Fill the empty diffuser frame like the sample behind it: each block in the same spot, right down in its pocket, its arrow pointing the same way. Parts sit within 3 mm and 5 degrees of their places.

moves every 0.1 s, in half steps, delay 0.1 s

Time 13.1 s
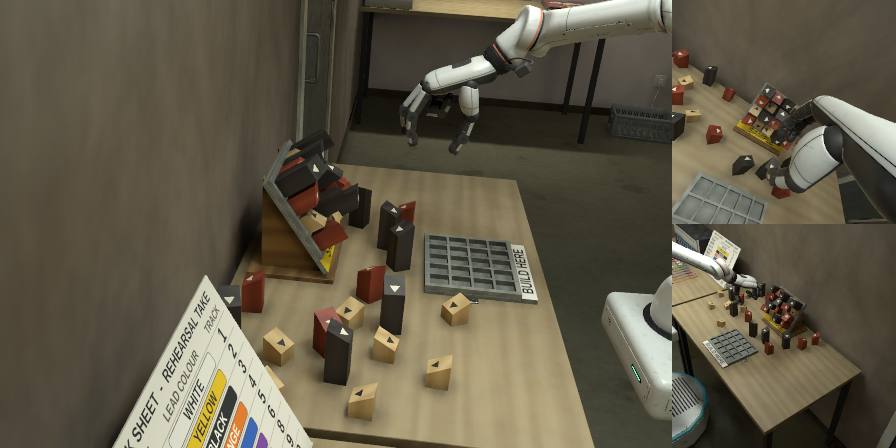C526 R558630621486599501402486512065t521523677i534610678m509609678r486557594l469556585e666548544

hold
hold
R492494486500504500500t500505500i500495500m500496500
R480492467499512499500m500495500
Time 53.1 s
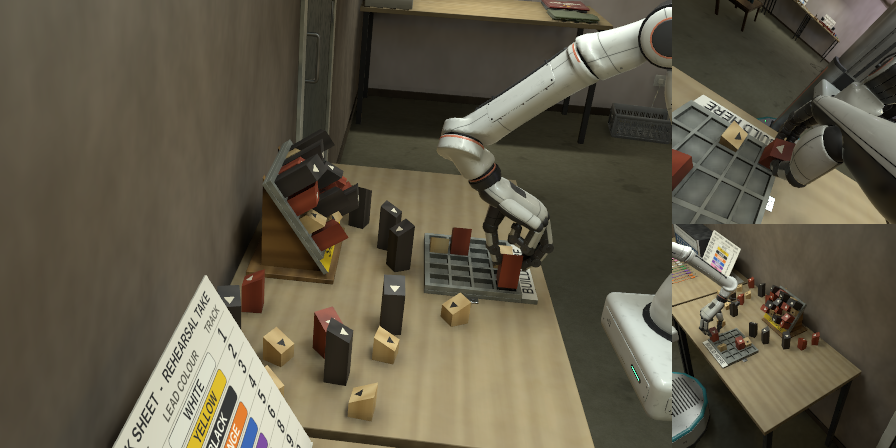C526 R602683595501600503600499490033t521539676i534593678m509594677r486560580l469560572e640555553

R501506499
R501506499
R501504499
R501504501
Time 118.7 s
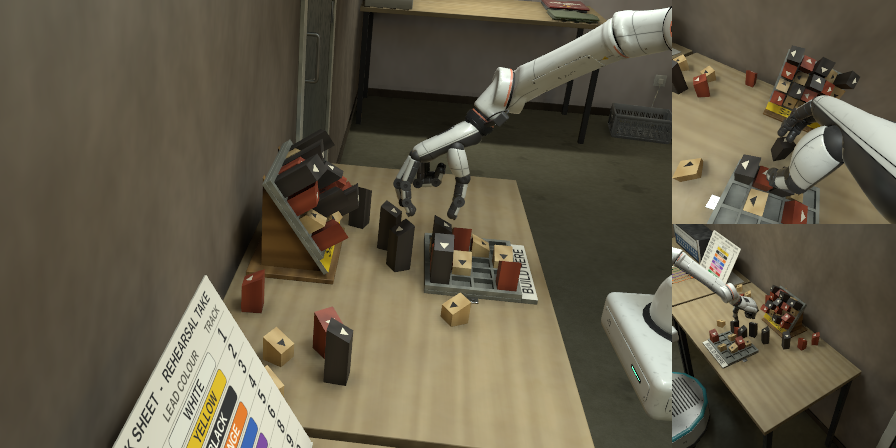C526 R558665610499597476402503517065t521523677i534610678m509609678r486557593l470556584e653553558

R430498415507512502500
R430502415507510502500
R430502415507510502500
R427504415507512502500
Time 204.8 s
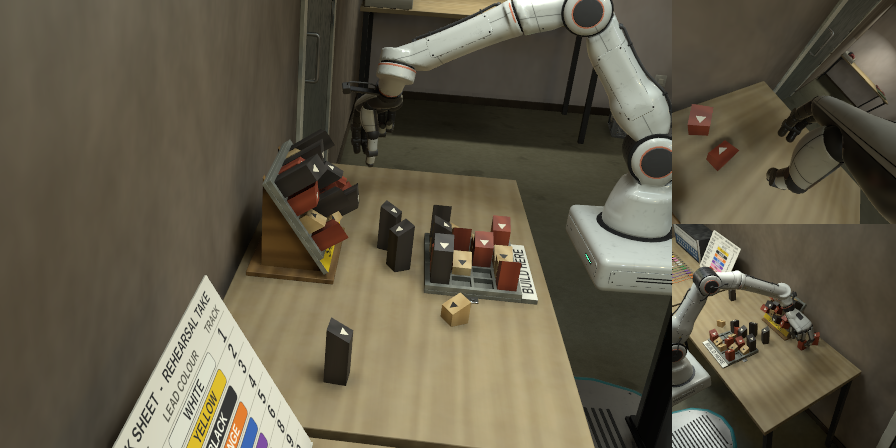C526 R527668699500600500478500597066t521523677i534610678m509609678r486557594l470555585e634563649

R417534454500532503500
R435530465499524501500
R460524477499516501500
R479514489
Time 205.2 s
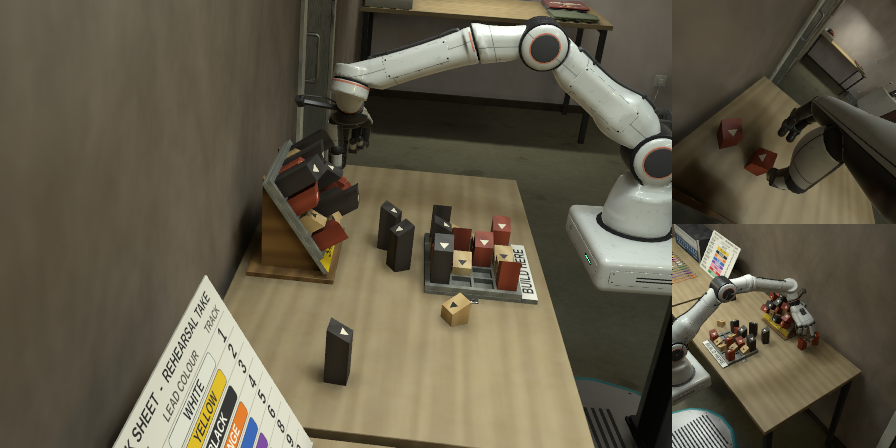C526 R510676689500600500502500600066t522523677i534610678m509609678r486557594l470555585e614581646

R494504497
hold
R504498502500500500500
hold
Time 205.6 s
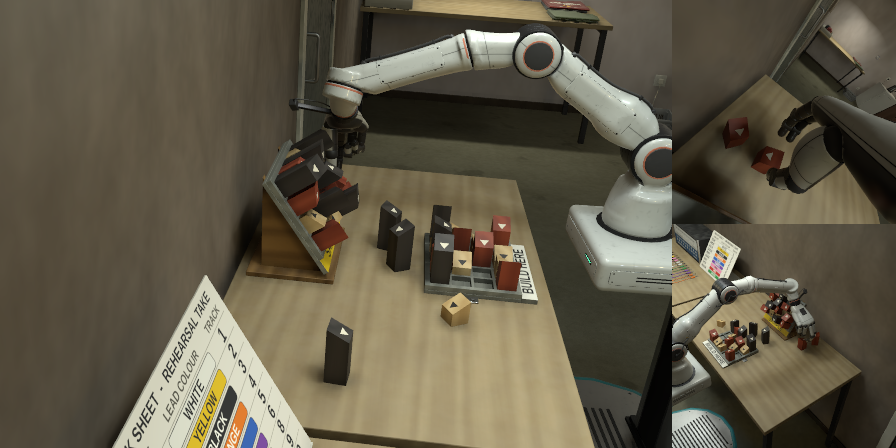C526 R507678687500600500505500600066t522523677i534610678m509609678r486557594l470555585e611585645

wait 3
R501498501
R503498503
hold
hold
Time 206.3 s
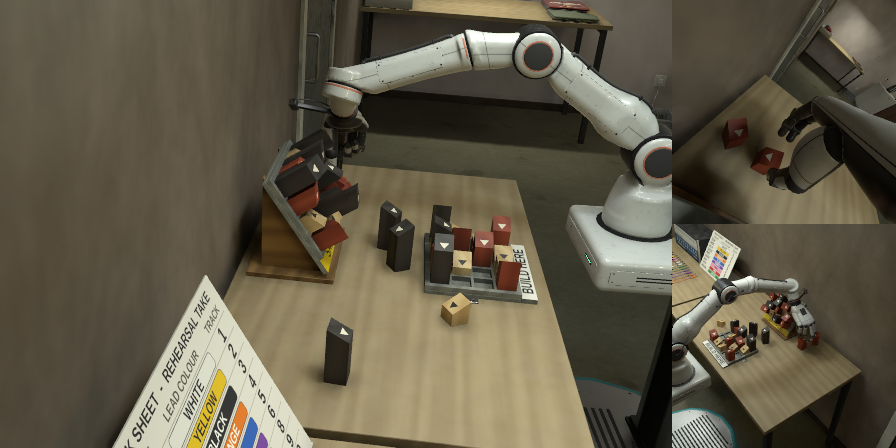C526 R507678687500600500505500600066t522523677i534610678m509609678r486557594l470555585e611585645

Rt500501500
R504508499t500505500i500495500m500495500
R504520496
R504534496t500505500i500495500m500495500
R503540497t500505500i500495500m500495500
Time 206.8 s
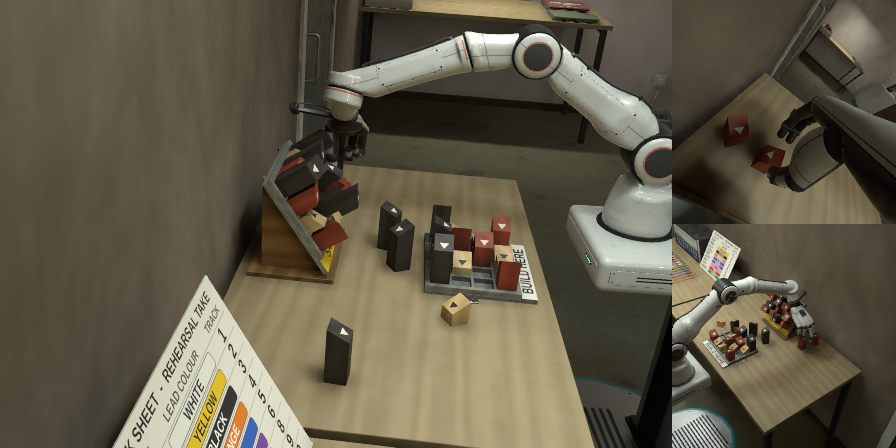C526 R507681687500600500505500600057t522527677i534605678m509605678r486557594l470555585e610586645

R503536500i500495500m500495500
R501522501t500504500i500495500m500495500
R501508501500500503500t500504500i500495500m500495500
Rt500505500i500495500m500495500
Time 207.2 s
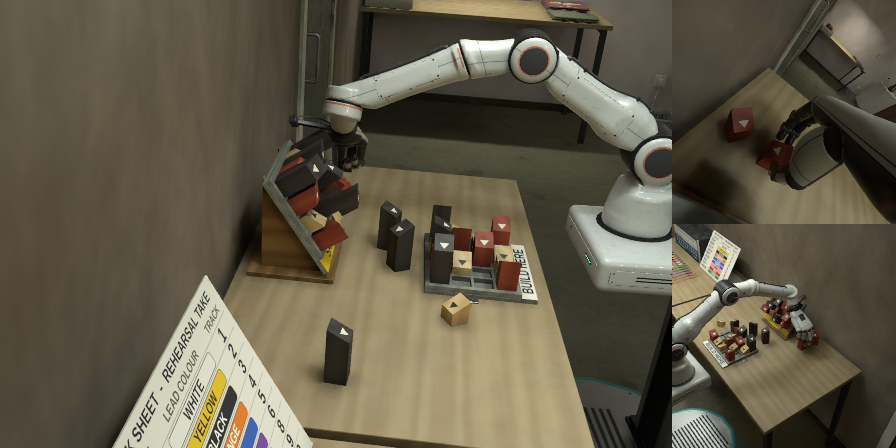C526 R508688687500600500505500600046t522532677i534599678m509599678r486557594l470555585e609588645

Rt499505500i500495500m500495500
Rt499505500i500495500m500495500
Rt500501500i500495500m500495500
Rt501507498i500498499m500497499
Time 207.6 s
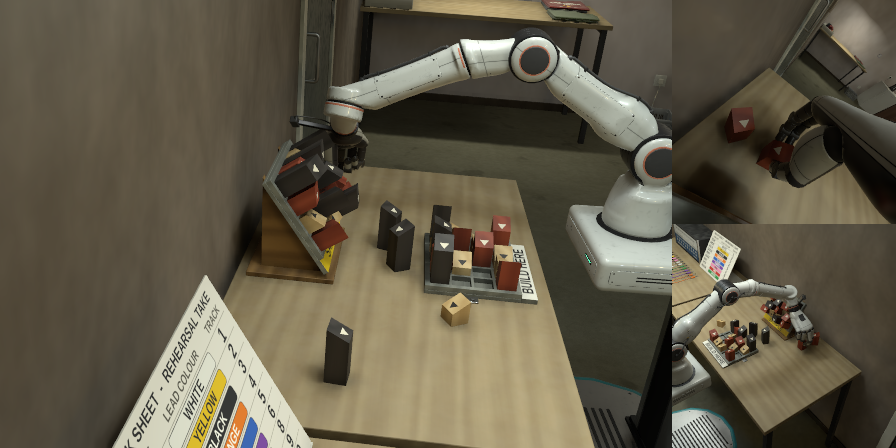C526 R507688687499600500505500600037t521535677i534594678m509594678r486557594l470555585e609588645

Rt502522494i499492497m499492496r500500496l500501497
Rt503536489i498486496m499486494l501500496
R503494500t503538488i497483495m499483493r500500496l501501496
R504478499i497482495r500500496l501501496
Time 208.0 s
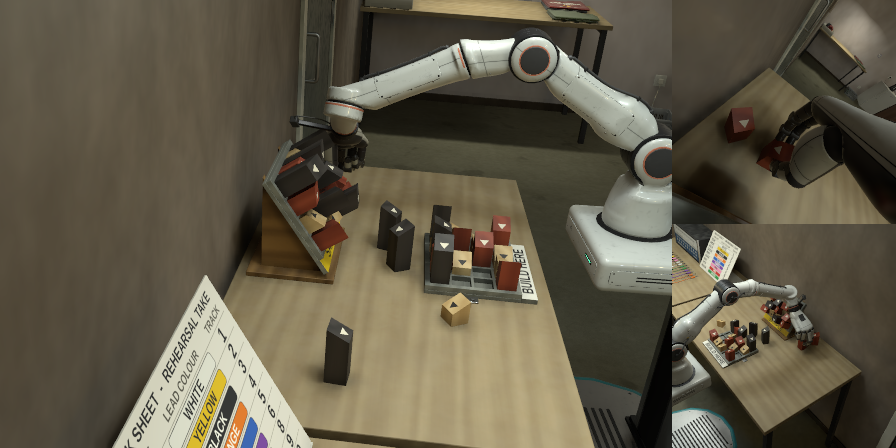C526 R507688687499600500505500600034t522538676i534593678m509593678r486557591l470556582e609588645

R512458495m499482493r500500496
R533440483r500501496l500501497
R559434470r500501496l500501497
R578438461500502500500
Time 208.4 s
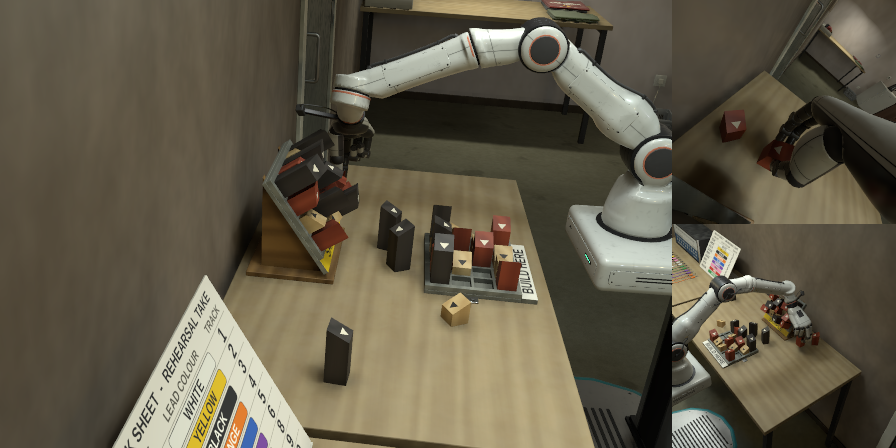C526 R511681685499600500505500600034t522538677i533593678m508593678r486557586l470557578e613582644

R585448457r500501496l500501497
R589456455
R589460455499502496500r499501497l500501497
R592464453
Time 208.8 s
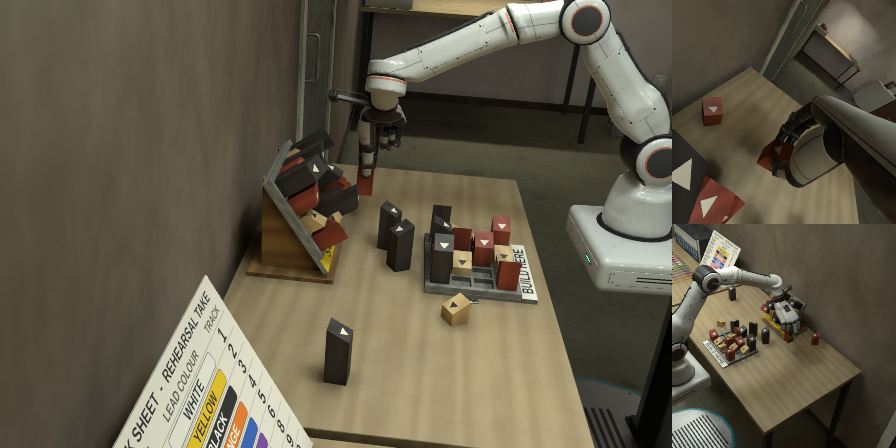C526 R528669677498600501506500600034t522538677i533593678m508593678r486558582l469559574e629566640

R592468453m500483493r499502498
R594472454
R595474453500502497500
R595476453
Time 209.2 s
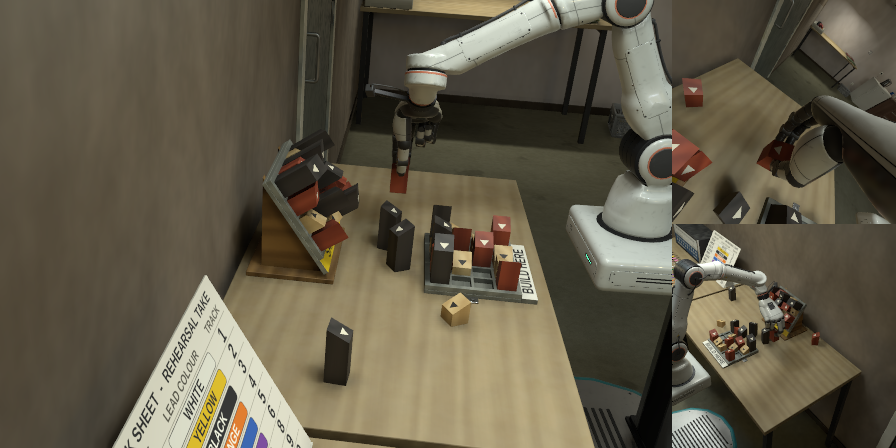C526 R547662667498600500506500600034t522538677i533593678m509593677r486560580l469559572e647555637

R594480451
R597484451497502497500
R597486451
R595492453
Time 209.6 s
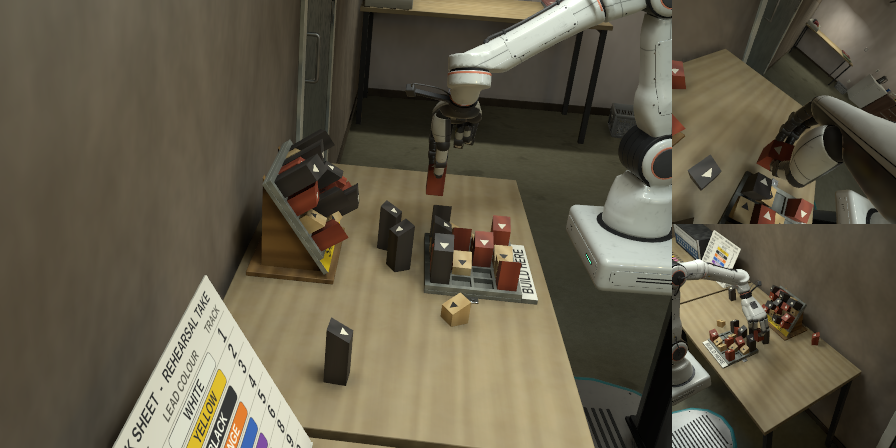C526 R570657655498600501508500600034t522538677i533593678m509593677r485560580l469559572e666549636

R597498451499502496500
R591512454
R578522461
R552528474
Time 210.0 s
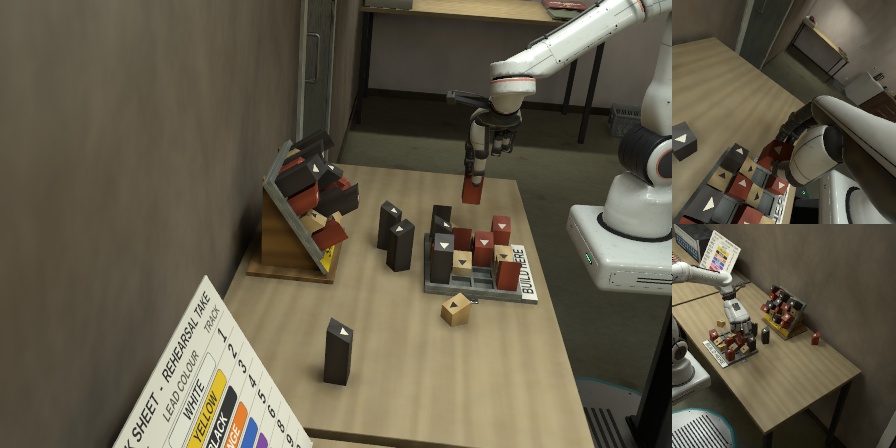C526 R590658646498600501508499600034t522538677i533593678m509593677r485560580l469559572e682547638

R526528487497502497500
R507518496
R503506500
hold
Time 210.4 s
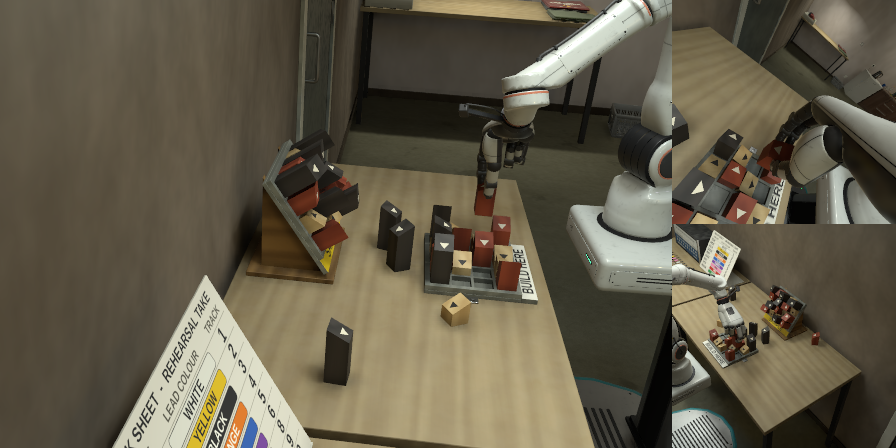C526 R595662643498600500509500600034t522538677i533593678m509593677r485560580l469559572e684547639

hold
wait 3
R499500501
hold
hold
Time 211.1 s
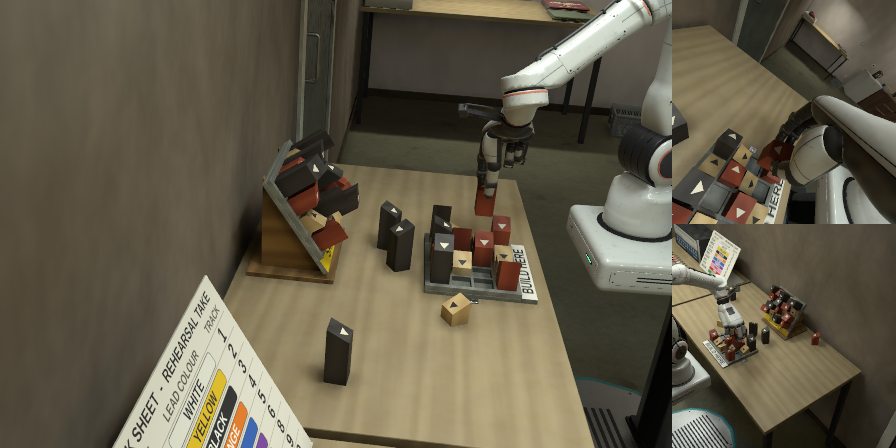C526 R595662643499600500509500600034t522538677i533593678m509593677r485560580l469559572e684547639

hold
R501516499501500501500
R500544497503498503500
R500566497503498503500
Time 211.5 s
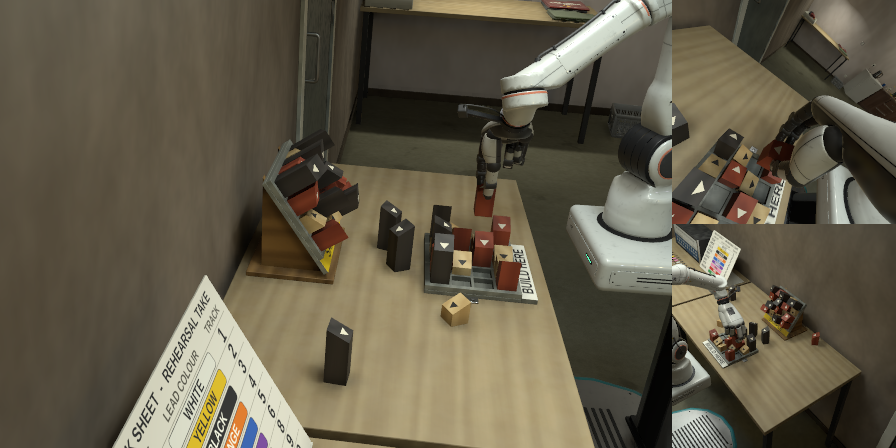C526 R595664643499600500509500600034t522538677i533593678m509593677r485560580l469559572e683547639

R500570500
R501560501
R501538501
R501520501
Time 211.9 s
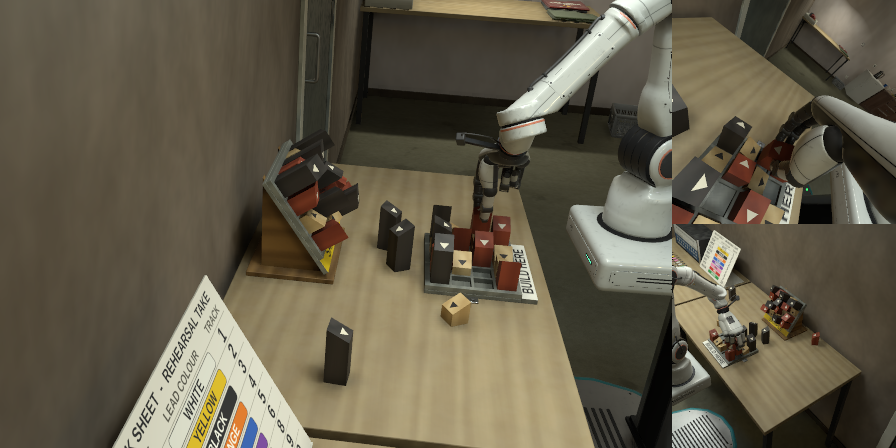C526 R595678642498600502509499600034t522538677i533593678m509593677r485560580l469559572e673548635

R501510501
R501506501
R500504500
R500504500
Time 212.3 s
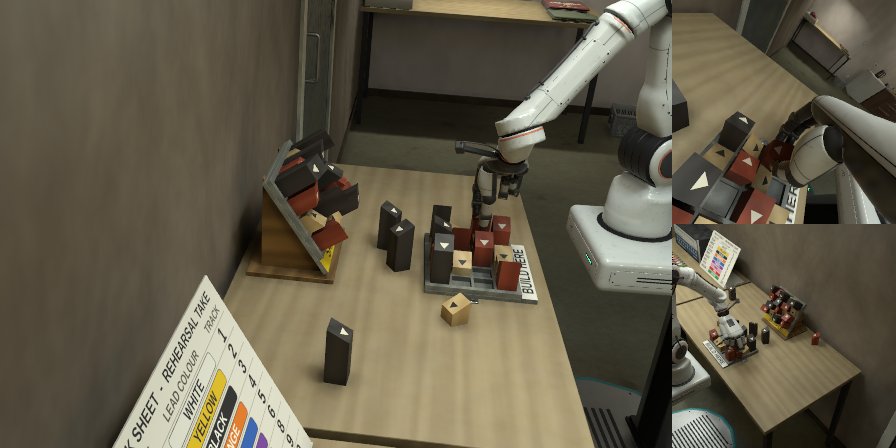C526 R595682642498600501508499600034t522538677i533593678m509593677r485560580l469559572e671548634

R500506500
R501506501
R501506501
R500506503
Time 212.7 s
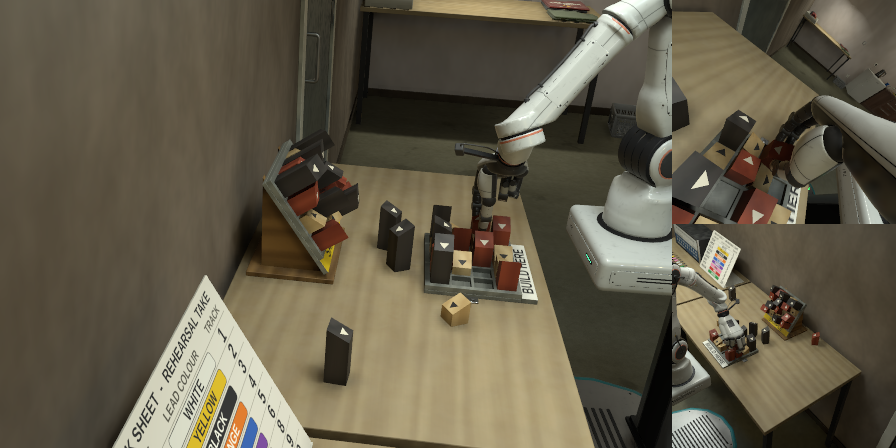C526 R595683642497600501509499600033t521538677i533593678m509593677r485560580l469559572e670548634

R500504503
R501502501
R500506500
R500508500
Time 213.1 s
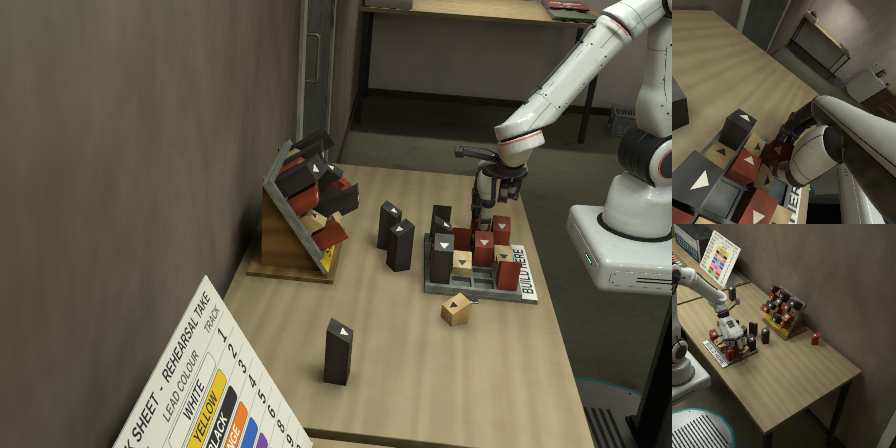C526 R595684642498600501509499600034t521538677i533593678m509593677r485560580l469559572e669549634

R500508500
R501506501
hold
hold
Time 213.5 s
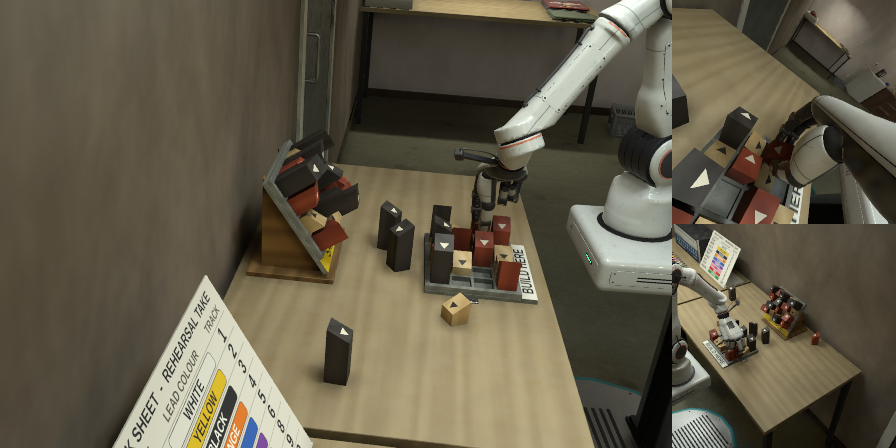C526 R595685642497600501509499600033t521538677i533593678m509593677r485560580l469559572e668549633

R500500500t502519495i499491498m499491497
Rt500501500i500499500m500499500
Rt500499500i500501500m500501500
Rt500499500i500502500m500501500
R500500500t500499500i500502500m500502500
R500494500t500498500i500502500m500502500
R501478501t500492500i500508500m500509500r500500504l501498504
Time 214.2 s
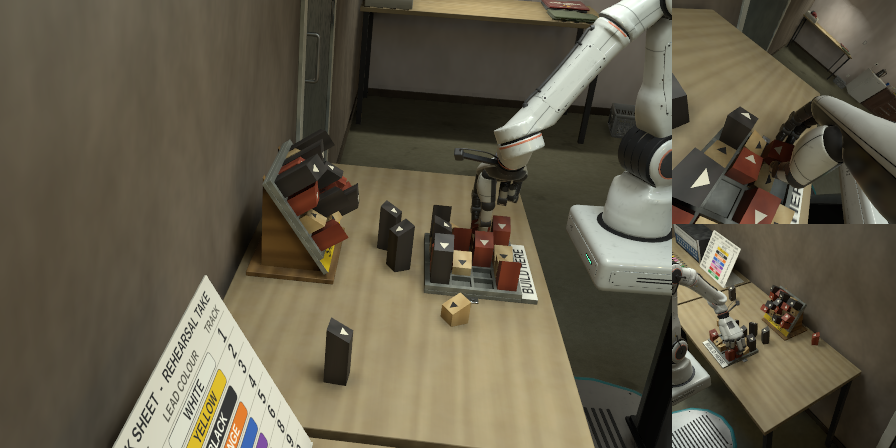C526 R595686642497600501509499600039t521535677i533596678m509595678r485560580l469559572e668549633

R501460501t500488500i500513500m500513500r500498505l500498504
R496438501500502500500r501496506l501498508
R483426502500504500500m500506500r500498507l501498506
R455430501501508499500r500499506l500500504
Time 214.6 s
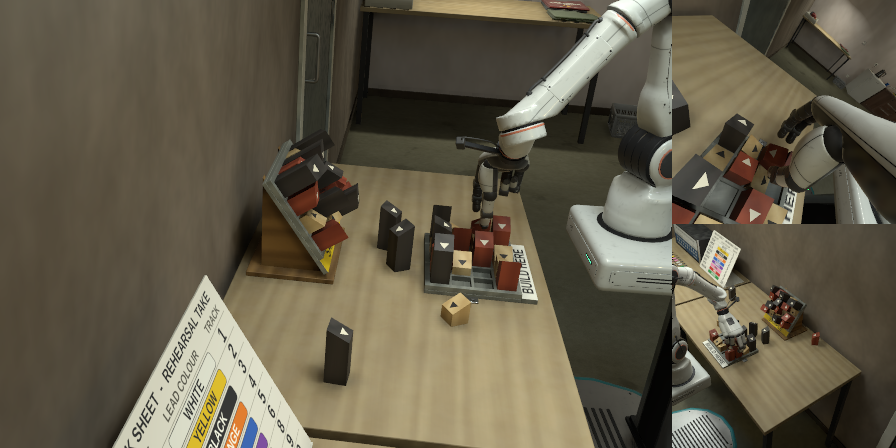C526 R595679642497600501509499600058t521526677i533606678m509606678r486559584l469557576e674548635

R428448501500514497500r500501505l500500502
R409468502500516497500r500500503l500500503
R404480502499516499500r500500503
R402490501500518500500
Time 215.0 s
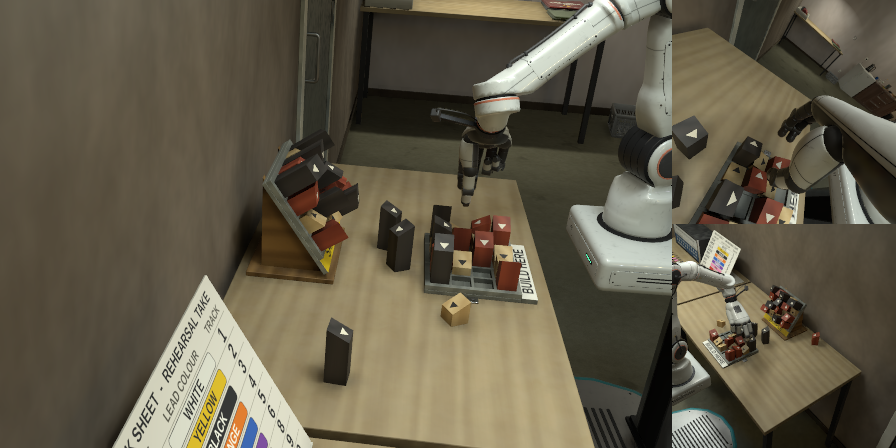C526 R581665642498600501518499598065t521523677i533609678m509610678r486557592l469556582e667549634

R399496503500518500500l501500501
R401504502499516501500
R402510503499516501500
R411516504499516501500
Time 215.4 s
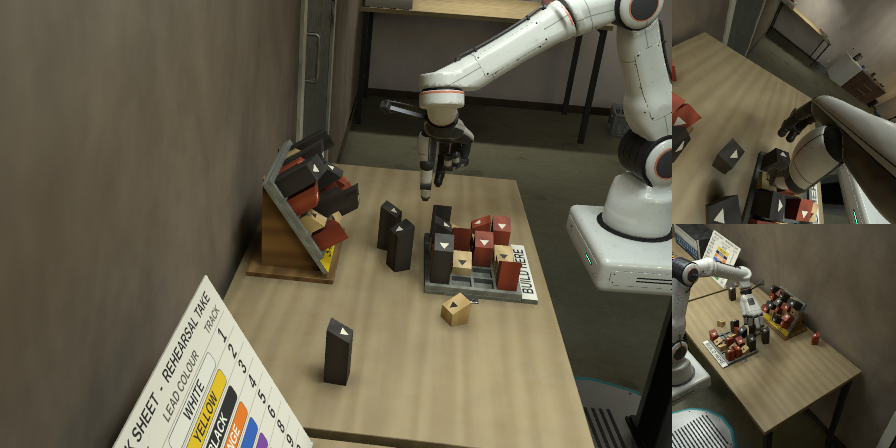C526 R562664642500600501529499596065t521523677i533609678m509610678r486557594l470556584e646556630

R421520503499514501500
R448520502500508503500
R472518502500504503500
R491510503
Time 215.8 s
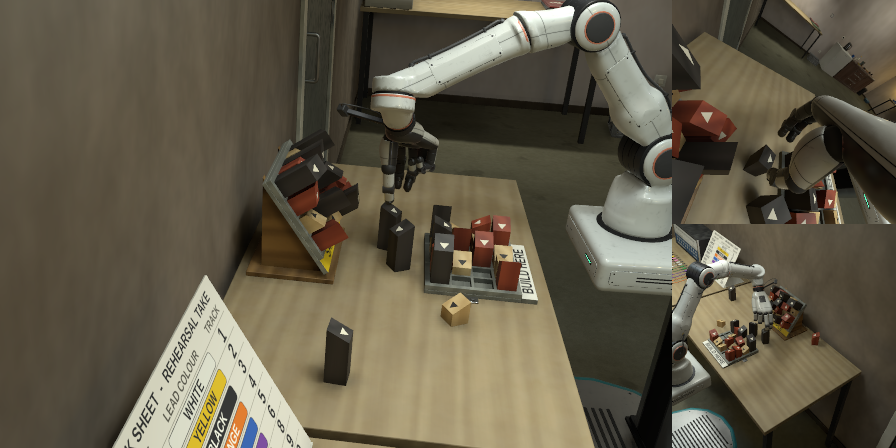C526 R543669642501600501540499591065t521523677i533609678m509610678r486557594l470556584e629567628

hold
R503498500
hold
hold
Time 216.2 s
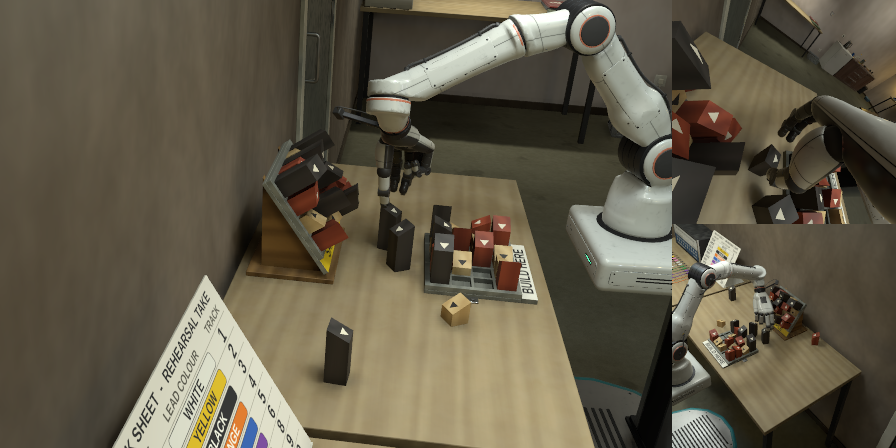C526 R541670642500600501541499591065t521523677i533609678m509610678r486557594l470556584e627568628

hold
R503510500499500501500t500506500i501495500m500495500
R503522500499498501500
R503536500i500494500m500495500
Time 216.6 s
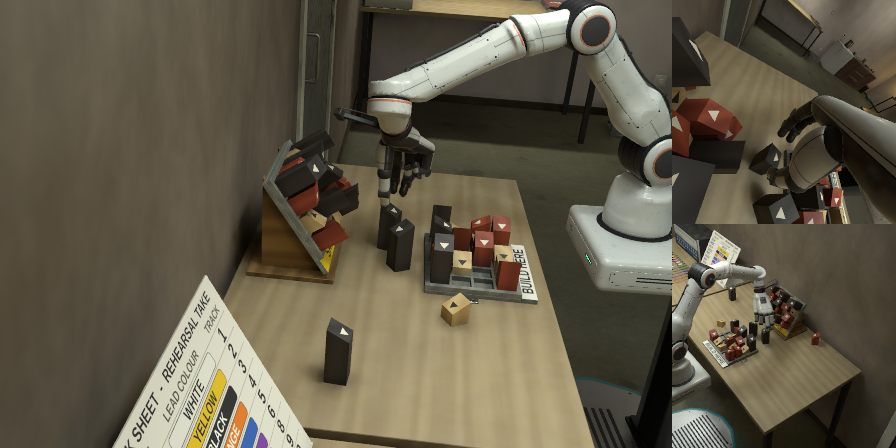C526 R541671642500600500541500591063t521524677i533608678m509609678r486557594l470556584e628568628

R501542501t500505500i500494500m500495500
R501534501i500494500m500495500
R504522502t500504500i500494500m500495500
R504508502t500505500i500494500m500495500
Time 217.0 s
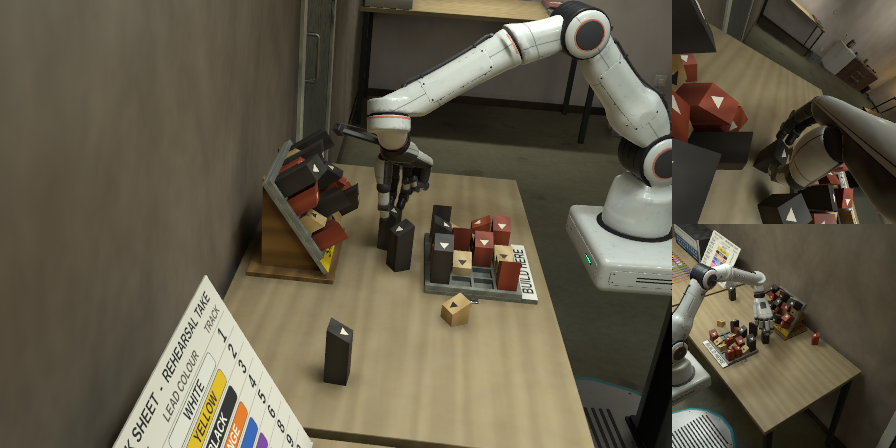C526 R541679642500600500540500592048t521531677i534600678m509601678r486557594l470556584e625570627

R501502501t500505500i500494500m500495500
Rt500505500i500494500m500495500
R501498501t500505500i500499500m500495500
Rt500500499m500495500
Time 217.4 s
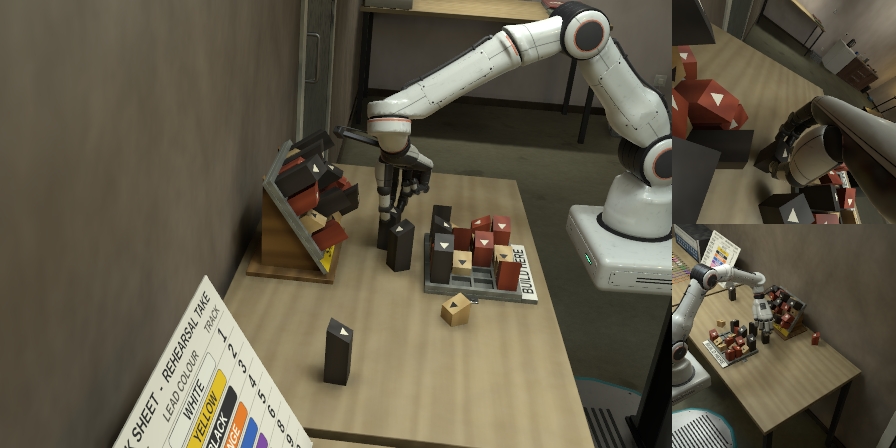C526 R541681642500600500540500592037t521535677i534593679m509595678r486557594l470556584e625570627

Rt501514497i499492498m500495498r500500498l500500499
Rt502528492i498484496m500489495r500500496l500500496
Rt504540487i497480494m499484493r500500496l501500496
Rt504538487m499484493r500500496l501501496
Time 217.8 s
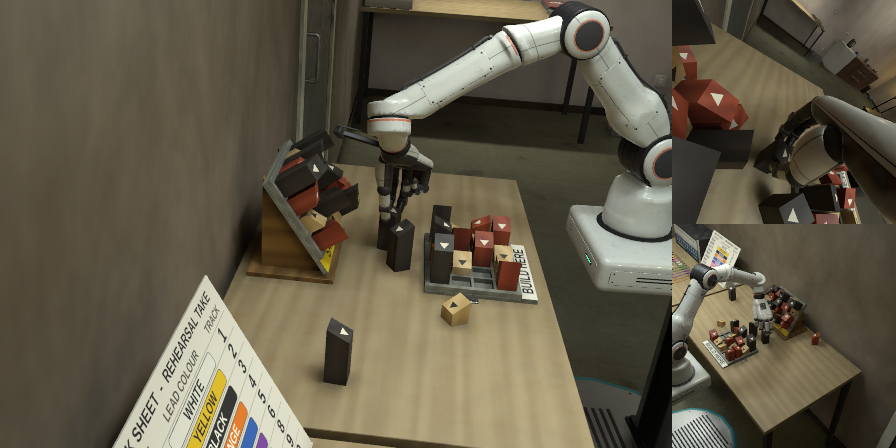C526 R541681642500600500540500592034t521537677i534592678m509593678r486557591l470556582e625570627

Rt504538487i497480494m499483493r500500496l501501496
R501496501r500501496
Rr500501496l500501497
Rr500501496l500501497
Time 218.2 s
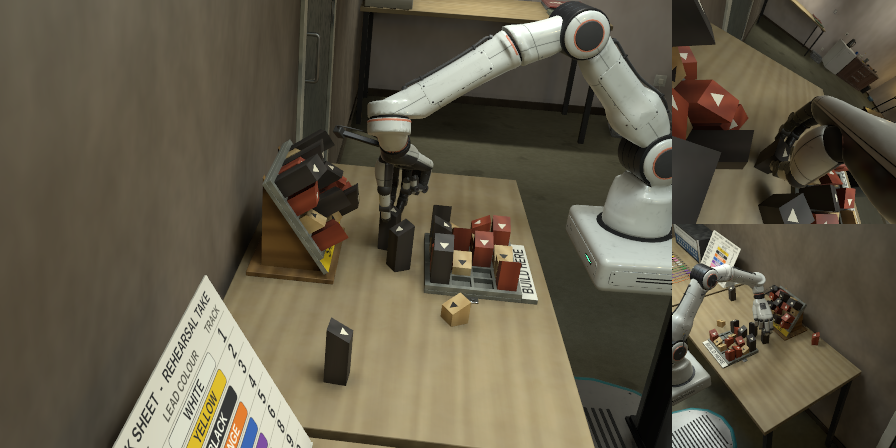C526 R541681642500600500540500592033t521538676i534592678m509593678r486557586l470557577e625570627

hold
Rr499501497l500501497
hold
R504484502r499502498l500501498
